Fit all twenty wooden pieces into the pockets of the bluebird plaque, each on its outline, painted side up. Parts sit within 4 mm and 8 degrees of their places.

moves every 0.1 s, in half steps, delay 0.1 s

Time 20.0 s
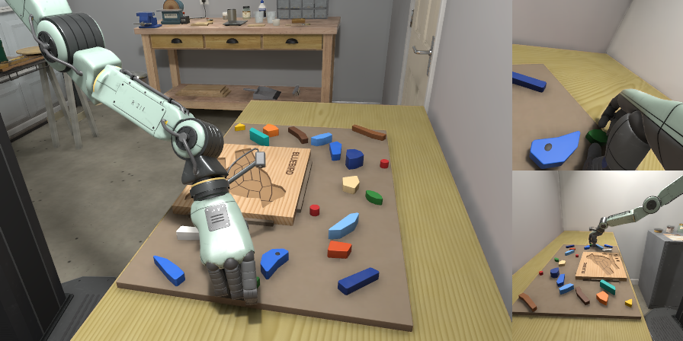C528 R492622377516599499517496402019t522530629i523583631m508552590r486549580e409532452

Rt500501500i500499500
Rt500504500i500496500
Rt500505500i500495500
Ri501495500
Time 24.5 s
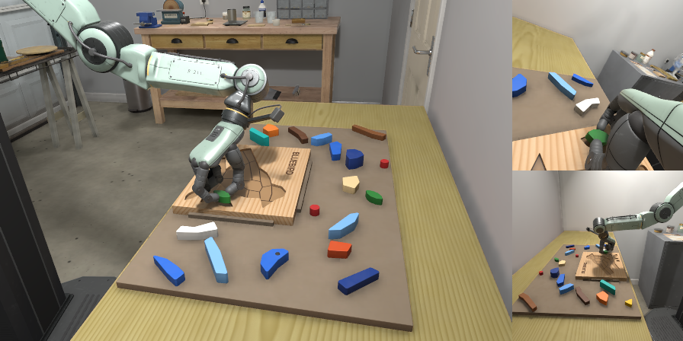C528 R477615437506599485419496442008t522536628i524573631m508553576r486551568e414541483

hold
R502500499501500502500
R506502498
R506502498499500503500
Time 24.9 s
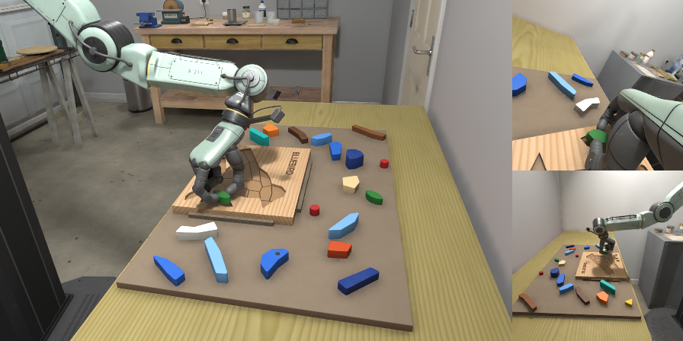C528 R477615437505599485419496442008t522536628i524573631m508553576r486551568e415539483

R502504499
R500504500
R498506501
R500506500
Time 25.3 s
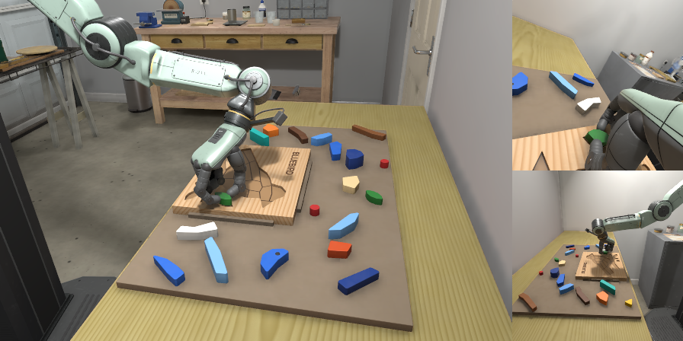C528 R478616436504599485419495442008t522536628i524573631m508553576r486551568e417538483

R500508500
hold
R500504500
hold
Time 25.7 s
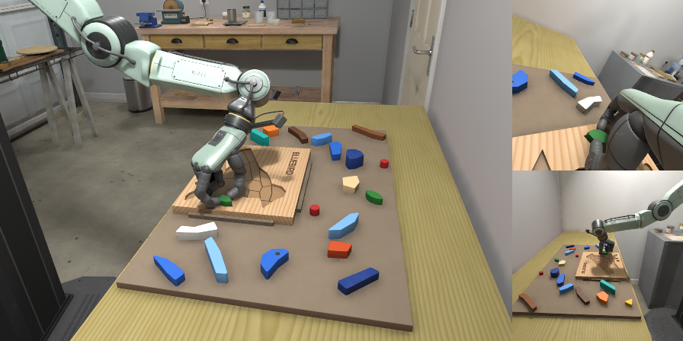C528 R478618436504599485419495442008t522536628i524573631m508553576r486551568e417537482

hold
Rt500504498m500501499r500501500
Rt500502500i501497499
R500502500t500499500i500501500m500499500r500499500
Rm500499501r500499500
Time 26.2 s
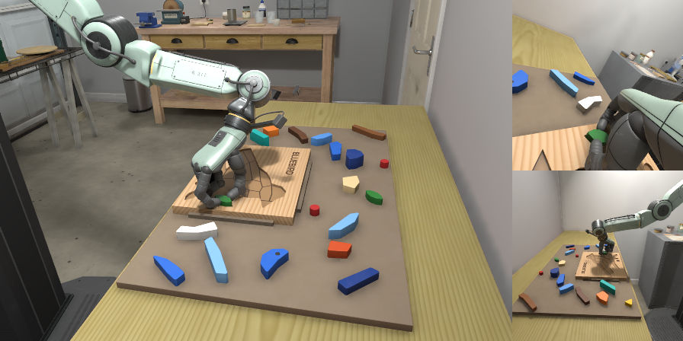C528 R478618436504599485419495442009t522536629i524574631m508554576r486552568e417537482

Rt500499500
Rt500499500i500501500
hold
R500496500t500495500i499504500
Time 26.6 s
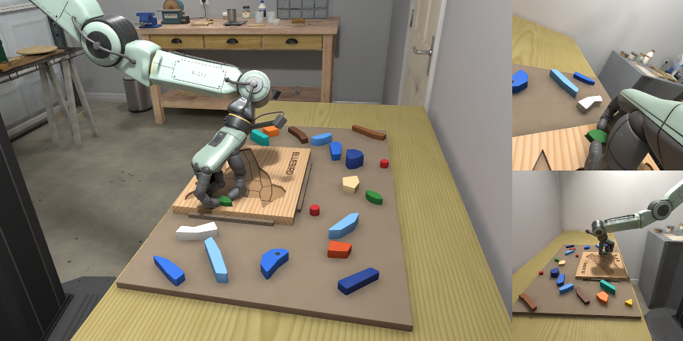C528 R478618436504599485419495442011t522535629i524576631m508553577r486551568e417537482

R500490500t500492500i499508499m500499505r500499505
R499482503t500492501i499509499m500499508r500499506
R499474504t500497500m500499509r500500508
R501480516500496500500i500502500m500500508r500499507
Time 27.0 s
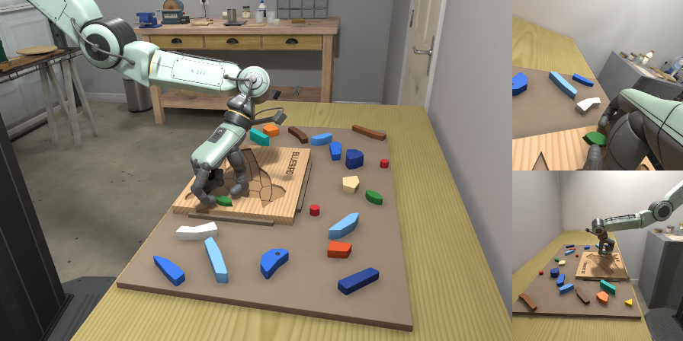C528 R478614437505599485419495442023t522526629i523585630m508552584r486550574e416539483

R500494534502490499500
R501500556503484501500m500501503r500499503
R503500575501478502500r500499502
R505500587501474502500
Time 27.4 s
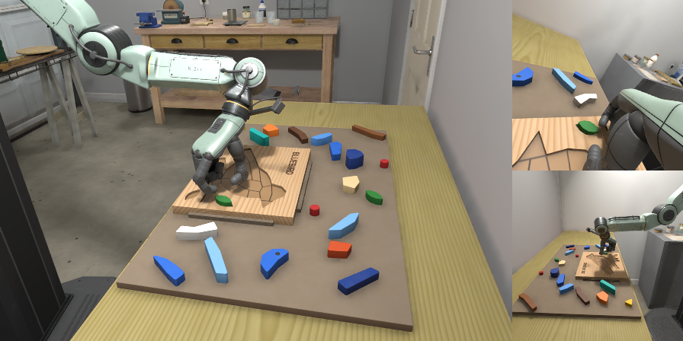C528 R478613448506599487426495433022t522527629i523585630m508552589r486549579e410544489

R504502596503474503500
R504500597503472503500
R504500597503472503500
R504502597503472503500
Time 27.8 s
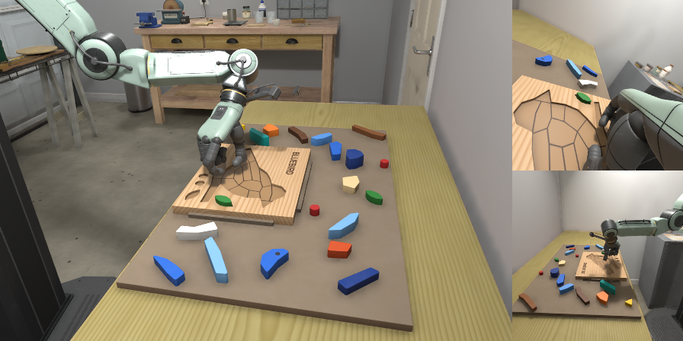C528 R479613470506599489442495418022t522527629i523585630m508553589r486548580e404549499

R504500597503472503500
R504500597503472503500
R504500597503472503500
R504500597503472503500
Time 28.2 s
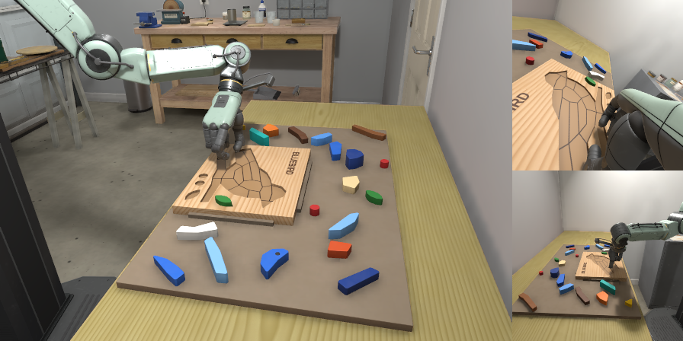C528 R480613492505600492462495408022t522527629i523585630m508553589r486548580e401551508

R504500597503472503500
R504500597503472503500
R504500597503472503500
R506500597503472503500
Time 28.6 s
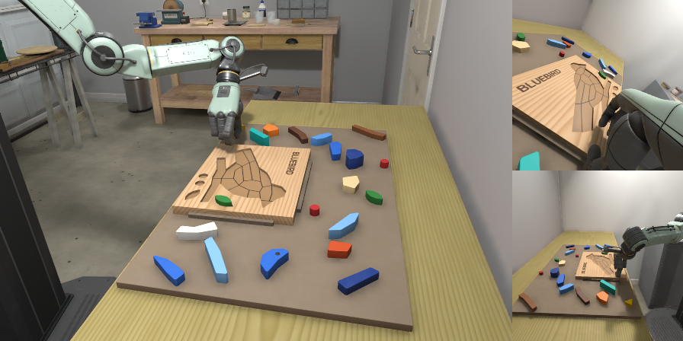C528 R480613514504600494483495402022t522527629i523585630m508553589r486548580e399550517

R507500599503472503500
R505500599501472504500
R504498597501474504500
R505498593501474504500
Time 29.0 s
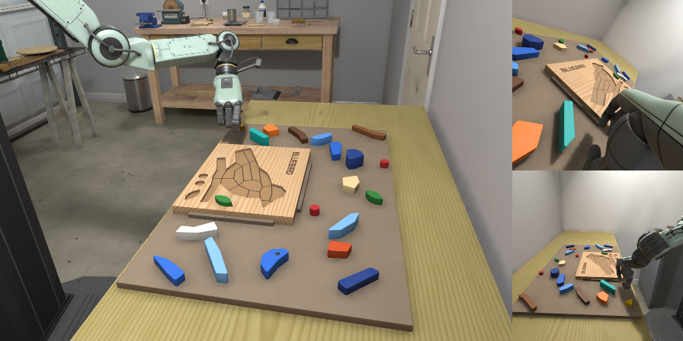C528 R481613536502600495504495400022t522527629i523585630m508553589r486548580e400546527

R504500585501476502500
R504502572503480501500
R504502558503482501500
R502506539501488502500
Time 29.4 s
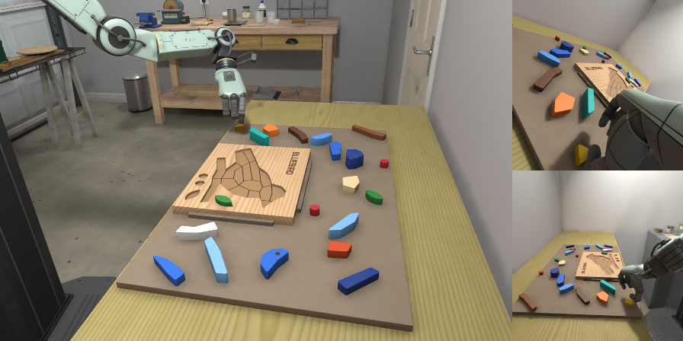C528 R482614553501600496521496402022t522527629i523585630m508553589r486548580e402541535

R500512525501492502500
R500512515
R502510508502498499500
R501506502
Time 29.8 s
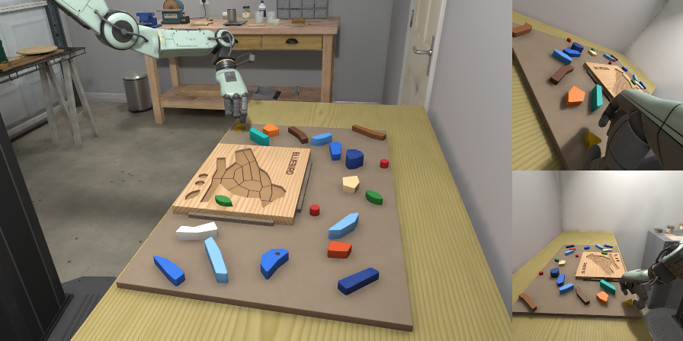C528 R482616557501600496524496403022t522527629i523585630m508553589r486548580e403539538

hold
hold
R499508498
R499516498500502500500
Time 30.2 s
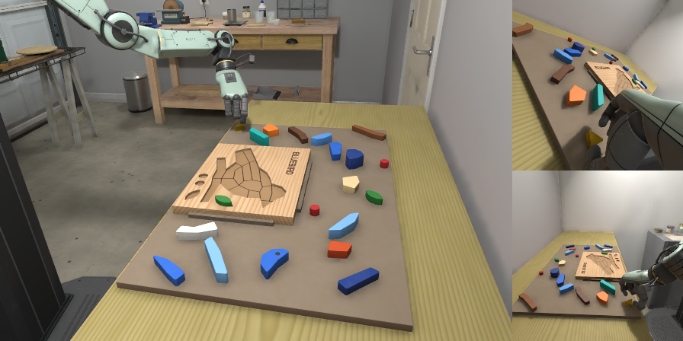C528 R482617557501600496524496403022t522527629i523585630m508553589r486548580e403539538

R499520498
R499520498
R500516500
R500510500
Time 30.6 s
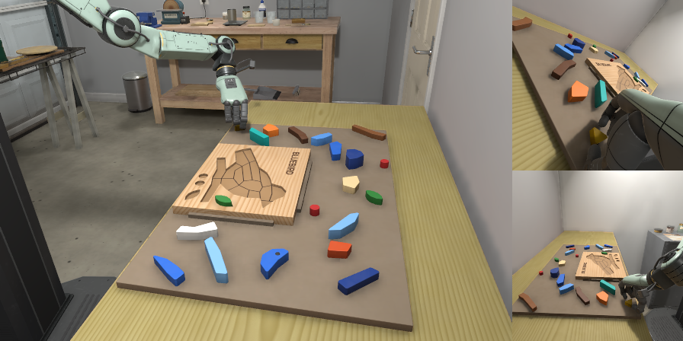C528 R482621556501600496524496403022t522527629i523585630m508553589r486548580e405537539

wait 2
R500500500
hold
Rt500502500i500498500
Rt500505500i500495500
hold
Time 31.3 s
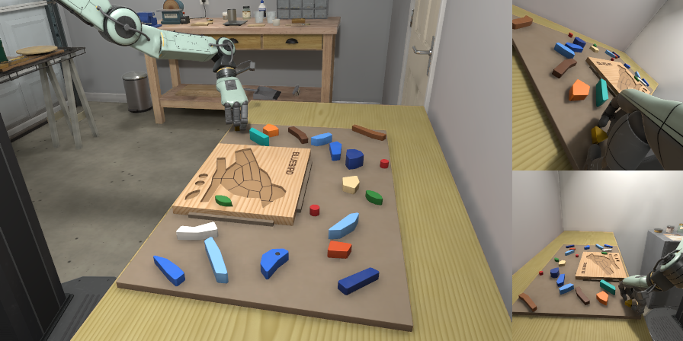C528 R482622557501600496524496403019t522529629i523583630m508553589r486548580e405537539

Rt500504500i501495500
Ri501495500
Ri501495500
Rt499502500i500495500
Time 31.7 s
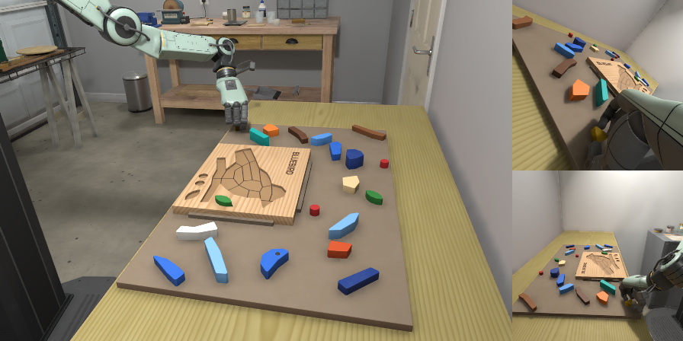C528 R482622557501600496524496403012t522533629i524576630m508553589r486548580e405537539

Rt499500500i499500500
Rt500501499i500499499r500500499
Rt501503498i501497498m500500496r500500497
Rt501505498i501495498r500500496
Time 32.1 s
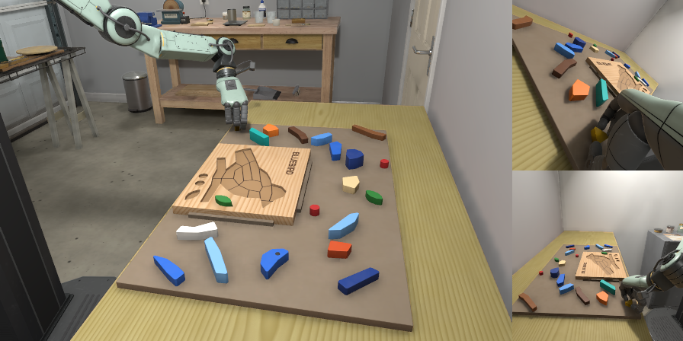C528 R482622557501600496524496403011t522534628i524576630m508553588r486548579e405537539

hold
Rt501505499i501494498m500500496r500500496
Rt500505499m500500496
Rr500500497
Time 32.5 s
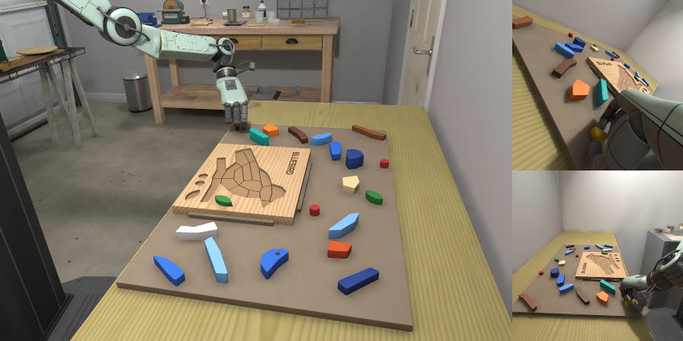C528 R482622557501600496524496403010t523535629i524575630m508553583r486548574e405537539

R500498500m500500496r500501497
R500490500
R499482498i501493498m500500496r500501497
R501470496
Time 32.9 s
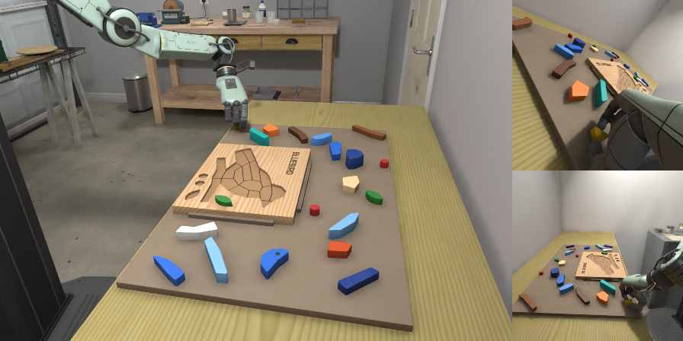C528 R482620556501600496524496403010t522535629i524575631m508553579r486549571e404538539

R503460489m500501497r500501497
R504462473500496500500
R507474456500494500500
R509488436500492500500r500502499
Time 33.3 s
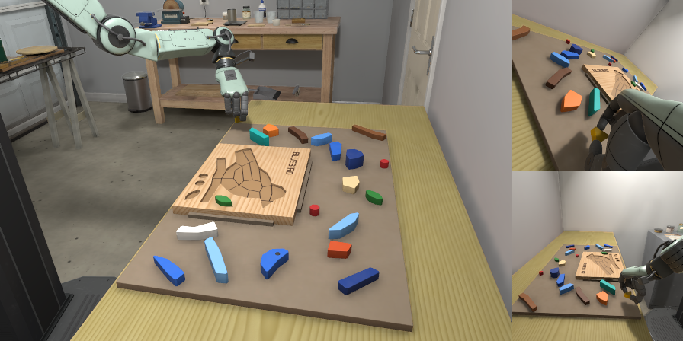C528 R483612551501600497526497404010t522535629i524575631m508554576r486550568e400544533

R512496420498490501500
R513500410498488501500
R514500407500486500500
R515502405499486498500
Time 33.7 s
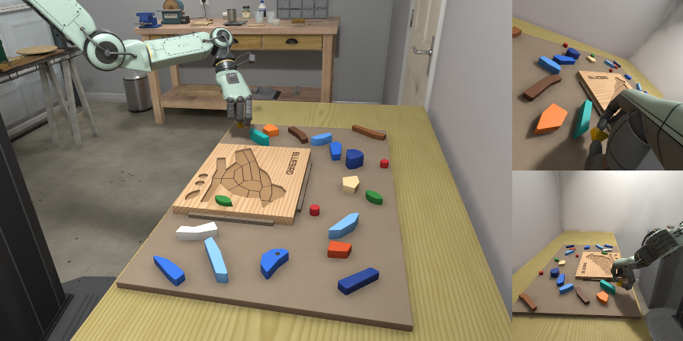C528 R486612532501600497535497406010t522535629i524575631m508554576r486552567e395551521

R515500403499488498500
R515500403499488498500
R515500403497486499500
R515500403498486501500
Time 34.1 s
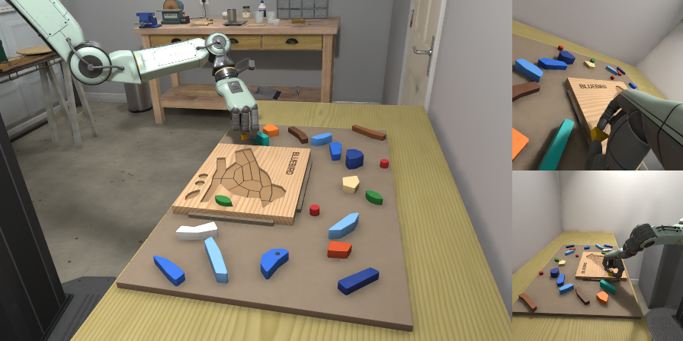C528 R490612510502600497544496411010t522535629i524575631m508554576r486552567e390556510

R515500405500488500500
R514500405499488498500
R513502403499486498500
R515500405499486498500
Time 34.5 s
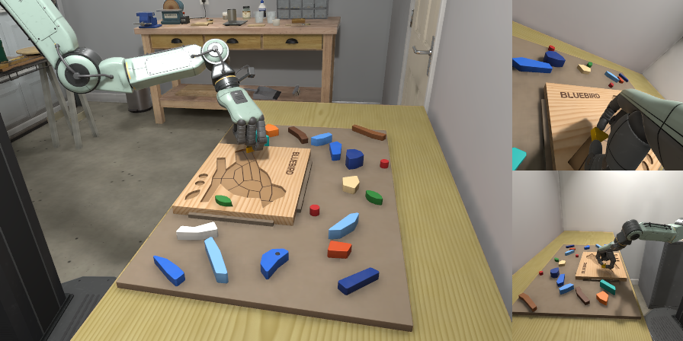C528 R493612489502600497554497416010t522535629i524575631m508554576r486552567e387558502

R515500405497488499500
R515500405497488499500
R515500403499488498500
R513500403499488498500
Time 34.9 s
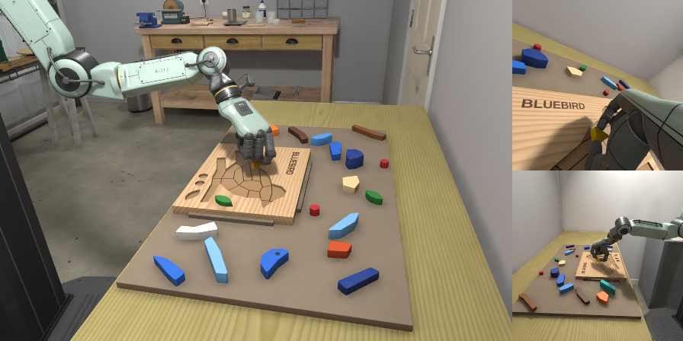C528 R497612467502600497562496421010t522535629i524575631m508554576r486552567e387558494

R514500405499488498500
R513500412500488500500
R513498418500488500500
R512500433497490499500
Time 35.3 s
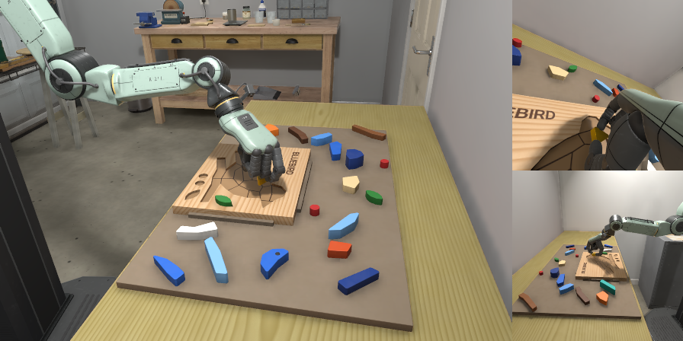C528 R500612447502600498569497428010t522535629i524575631m508554576r486552567e391556486

R508504447497494499500
R505508465499496498500
R501512479
R503512489499498498500
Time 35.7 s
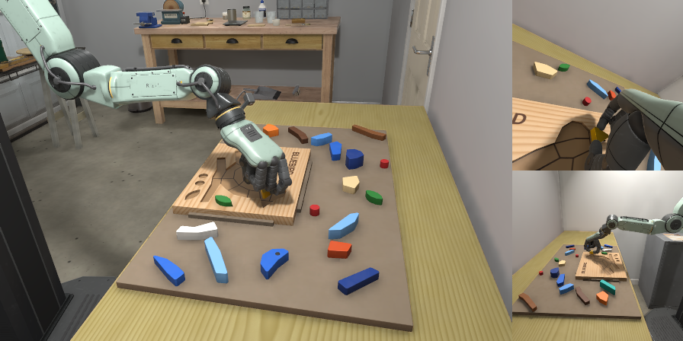C528 R501614438503600497572496430010t522535629i524575631m508554576r486552567e392555482

R502510493
hold
hold
hold
R499502503
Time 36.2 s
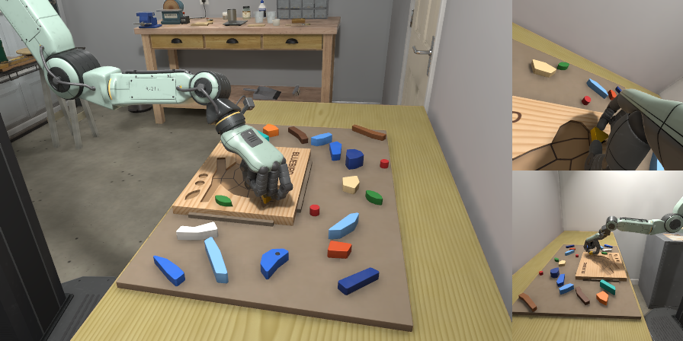C528 R502615437503600497572496431010t522535629i524575631m508554576r486552567e392555482

R498504501498502501500
R498506501
R500506500
R500506500
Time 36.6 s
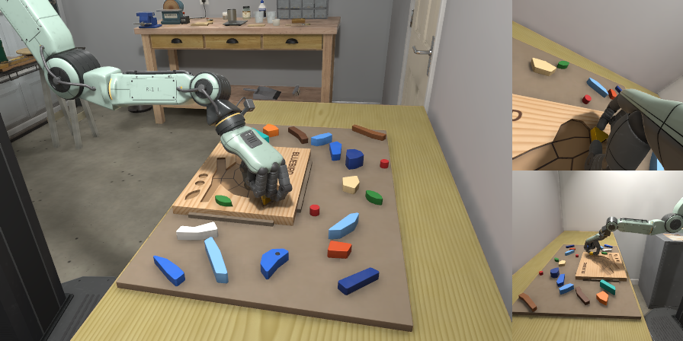C528 R501616438503600496572495430010t522535629i524575631m508554576r486552567e392555482

R500506500
R499506498
R498504494
R498502494
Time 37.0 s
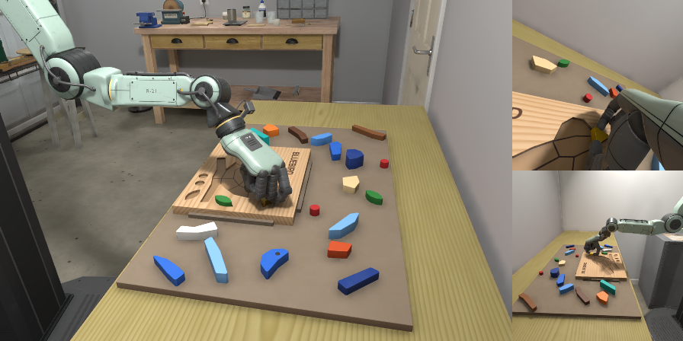C528 R501618437503600496572495430010t522535629i524575631m508554576r486552567e392555482

hold
hold
R500500500t501503499i501495498
Rt500501499i500498499
R500502500t500499500i500501500
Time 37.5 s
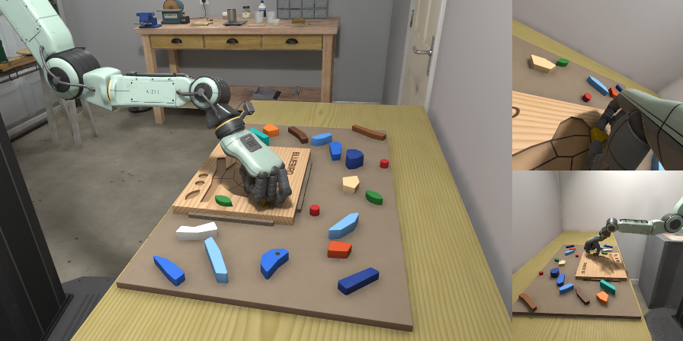C528 R501618437503600496572495430010t523535629i524575631m508554576r486552567e392555482

hold
Rt500499500i500501500
Rt500499500i500501500
Rt500496500i500503500
R500496500t500494500i499507499m500499504r500498503
R500490500i499506499m500498508r500497507
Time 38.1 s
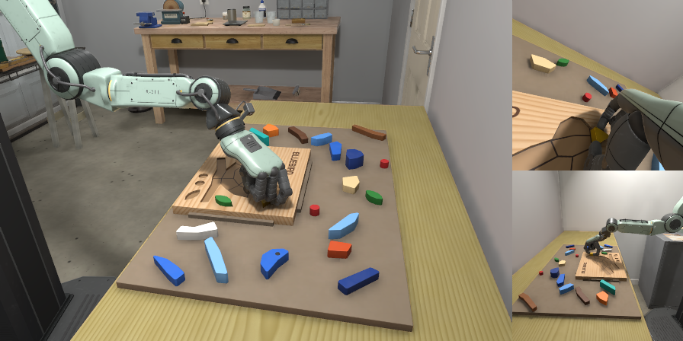C528 R501618437503600496572495430015t523532629i524578631m508554576r486552567e392555482

R500480500t500499500i499503500m500499510r500497508
R500474500t500502500r500498508
R500482500i500499500m500501506r500500506
Rr500500504
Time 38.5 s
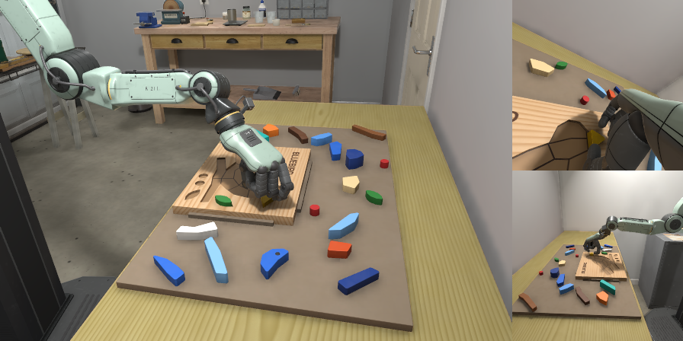C528 R501614437503600496572495430019t522529629i523583631m508552586r486548577e392555482

hold
hold
R500498500
R500496500e502506499
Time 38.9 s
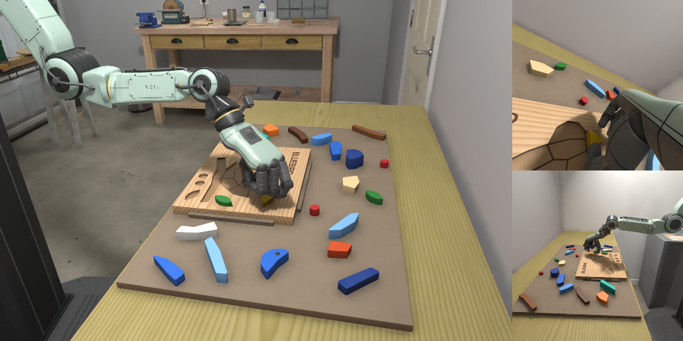C528 R501613437503600496572495430018t523530629i523582630m508553589r486548579e392555482

Re502516499
Rm500500501e502524499
Re502530499
Re504534499
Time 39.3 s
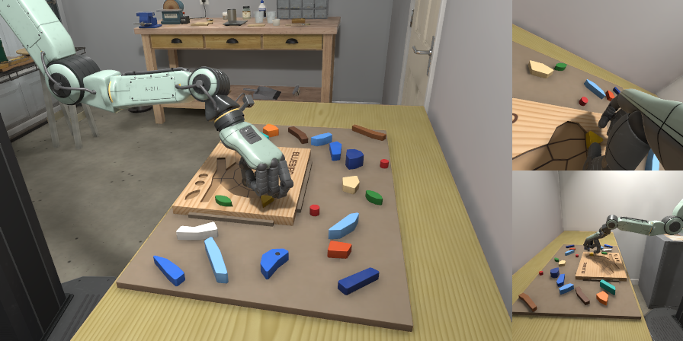C528 R501613437503600496572495430018t523530629i523582630m508553590r486548579e392560482

Re504536499
Re506534498
R500500500e506532498
Re506526498
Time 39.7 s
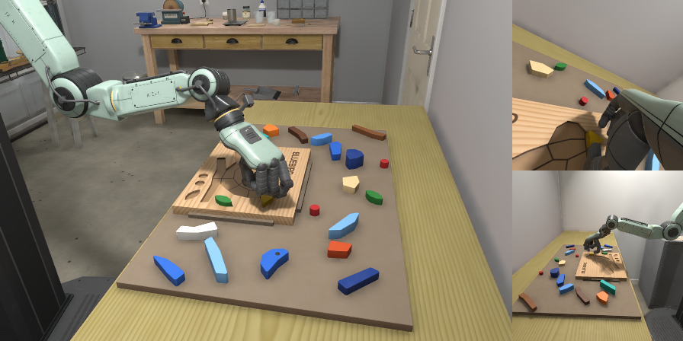C528 R501613437503600496572495430018t523530629i523582630m508553590r486548579e393568482

Re506520498
hold
R500502500
hold
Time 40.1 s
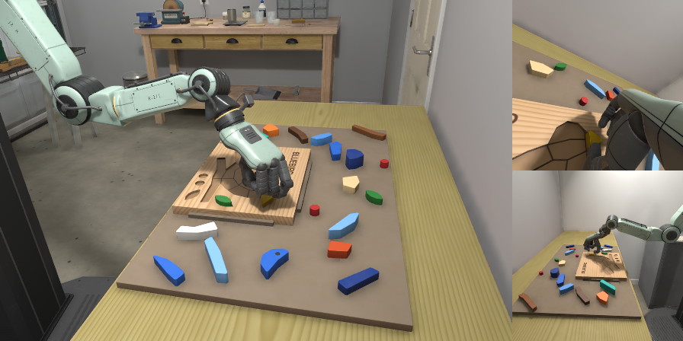C528 R501613437503600496572495430018t523530629i523582630m508553590r486548579e393570482

hold
R501500502
R502500512500496500500t500499500i500501500
R507500527500492500500
R512502544501486502500
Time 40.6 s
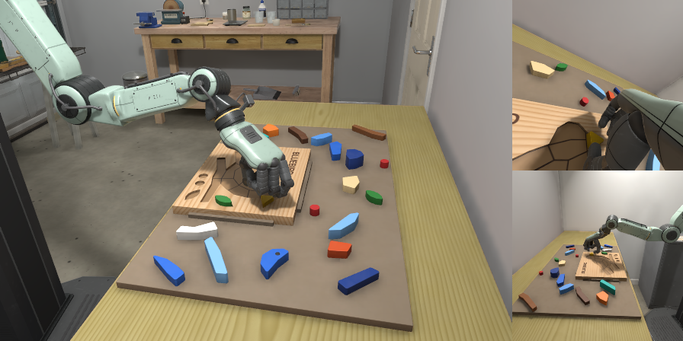C528 R501613438503600496573495432018t522530629i523583631m508553590r486548579e393571483

R517500560500478500500
R523500577500472500500
R526500588500470500500
R528500592500468500500
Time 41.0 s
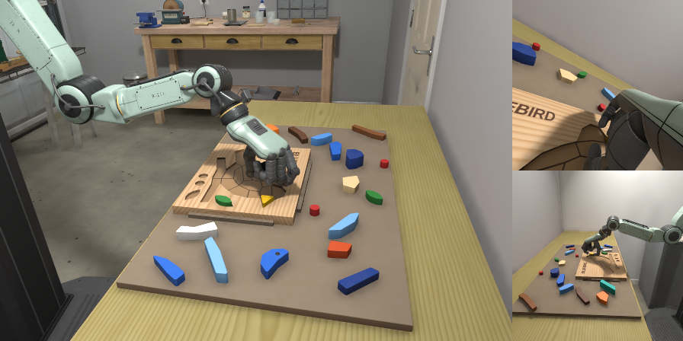C528 R506613453503600497584496446019t522530629i523583631m508553590r486548579e393571487

R526500593502468499500
R526500593502468499500
R528500592502468499500
R528500592502468499500
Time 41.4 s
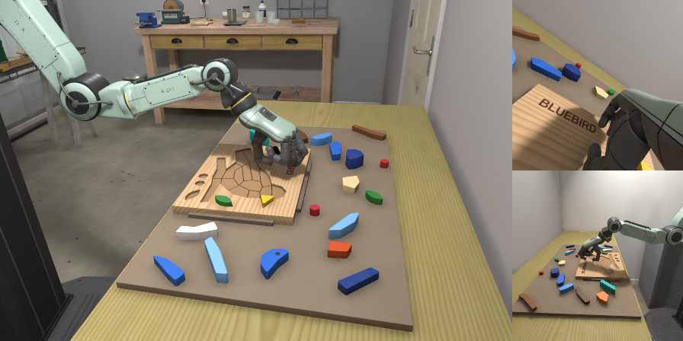C528 R511614474504600497595496468019t522530629i523583631m508553590r486548579e395570491

R528500592503466501500
R526500593503466501500
R528500592502468499500
R528500592500468500500
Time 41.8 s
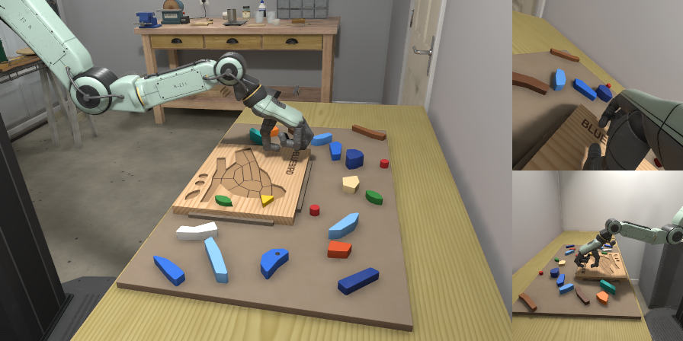C528 R518613495503600499600497493019t522530629i523583631m508553590r486548579e400567495

R528498592500468500500
R526500593502468499500
R527500590502468499500
R525500584502470499500
